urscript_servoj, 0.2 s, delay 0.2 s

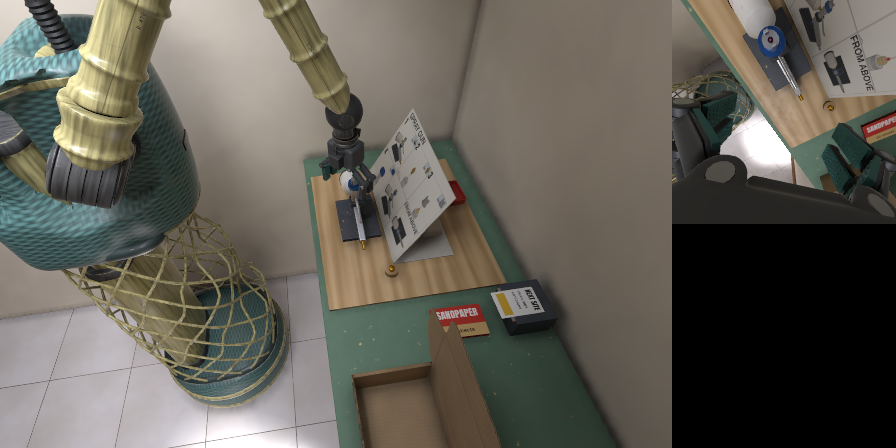R joints 146 -11 6 124 16 -22 137, 600 -121 276, 0 0 -100, 64 -77 0, 112. Torso joints 836. Base. Camera 470 -872 1014, 7 64 -76, 98 -18 -6
servoj([2.5566, -0.1991, 0.1009, 2.1570, 0.2815, -0.3921, 2.3826])
rq_move(0)
set_torso([0.836])
set_base([0.000, 0.000, 0.0000])

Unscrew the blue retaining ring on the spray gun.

servoj([2.5582, -0.1956, 0.1006, 2.1612, 0.2813, -0.3880, 2.3804])
set_base([0.026, 0.002, 0.1308])
